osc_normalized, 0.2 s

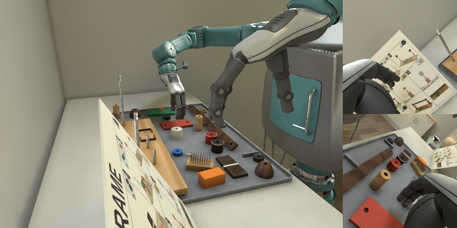R 458 -204 61, 0 0 -100, -1 100 0, 66, tips 15 6 124, 21 88 125, 4 88 125. L 503 306 256, 0 0 -100, -100 0 0, 96, tips 15 12 123, 21 -106 124, 4 -106 125. Base. Camera 709 595 384, -26 -89 -37, -96 28 -1

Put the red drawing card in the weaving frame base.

[-0.002, 0.000, -0.034, 0.001, 0.000, 0.007, -0.39, 0.000, 0.000, 0.000, 0.000, 0.000, 0.000, 0.000, 0.000, 0.000, 0.000, 0.000, 0.000, 0.000, 0.000, 0.000, -1.00, 0.000, 0.000, 0.000, 0.000, 0.000, 0.000, 0.000, 0.000, 0.000, 0.000, 0.000, 0.000]
